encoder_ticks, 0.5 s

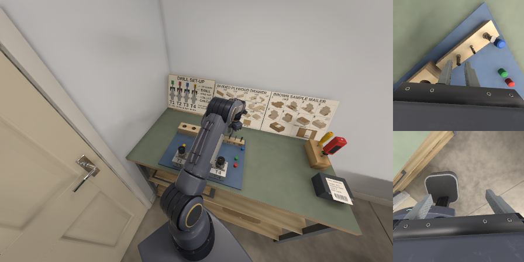R joints 9 4 14 94 -21 85 8, 391 -279 1197, 0 0 -100, 0 -100 0, 110. L joints 11 52 -20 58 -3 64 -32, 582 430 951, 0 0 -100, -16 -99 0, 24. Torso joints 580. Base. Head 54 45. Camera 21 66 1597, 42 57 -71, 80 -59 0
2145,2088,2206,3115,1811,3017,2134,110,2179,2634,1815,2706,2019,2778,1686,24,580,0,0,2048,2657,2559

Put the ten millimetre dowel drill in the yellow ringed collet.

2145,2088,2206,3115,1811,3016,2134,110,2193,2662,1820,2712,2021,2742,1684,0,580,0,0,2048,2656,2559
